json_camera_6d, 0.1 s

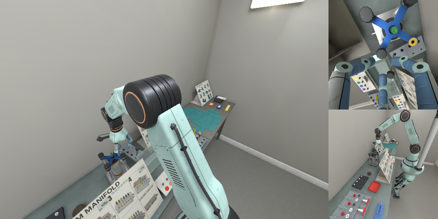R -247 228 649, 0 85 53, 7 -53 85, 38, tips 0 -27 146, 24 13 146, -24 13 147. Base. Camera 804, 0 -85 -53
{"arm": {"position": [-0.247, 0.228, 0.649], "rotation": [-0.997, -0.040, 0.060, 0.072, -0.526, 0.848], "gripper": 0.038, "thumb": [0.000, -0.027, 0.146], "index": [0.024, 0.013, 0.146], "middle": [-0.024, 0.013, 0.147]}, "base": [0.000, 0.000, 0.000]}

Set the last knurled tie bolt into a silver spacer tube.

{"arm": {"position": [-0.229, 0.219, 0.664], "rotation": [-0.936, 0.186, -0.299, -0.352, -0.493, 0.795], "gripper": 0.039, "thumb": [0.000, -0.027, 0.146], "index": [0.024, 0.013, 0.146], "middle": [-0.024, 0.013, 0.147]}, "base": [0.000, 0.000, 0.000]}
